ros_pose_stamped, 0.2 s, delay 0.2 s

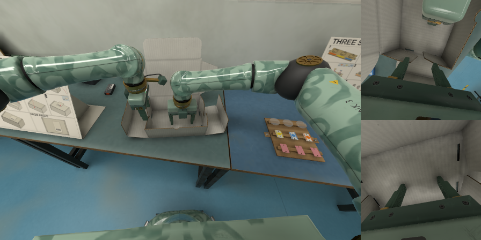R 516 -32 15, 0 0 -100, 0 -100 0, 80. L 522 115 91, 4 -1 -100, -100 1 -4, 59. Base. Camera 180 -5 469, 60 -4 -80, -6 -100 0
right_pose: {position: {x: 0.5160, y: -0.0318, z: 0.0149}, orientation: {x: 1.000, y: -0.001, z: 0.001, w: 0.001}}
right_gripper: {position: 0.0799}
left_pose: {position: {x: 0.5215, y: 0.1150, z: 0.0911}, orientation: {x: -0.702, y: 0.712, z: -0.016, w: 0.011}}
left_gripper: {position: 0.0588}
base: {forward: 0.0000, left: 0.0000, turn_left: 0.000}

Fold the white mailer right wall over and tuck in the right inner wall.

right_pose: {position: {x: 0.5156, y: -0.0317, z: 0.0073}, orientation: {x: 1.000, y: -0.001, z: -0.003, w: 0.005}}
right_gripper: {position: 0.0803}
left_pose: {position: {x: 0.5220, y: 0.1162, z: 0.0988}, orientation: {x: -0.702, y: 0.712, z: -0.003, w: 0.003}}
left_gripper: {position: 0.0758}
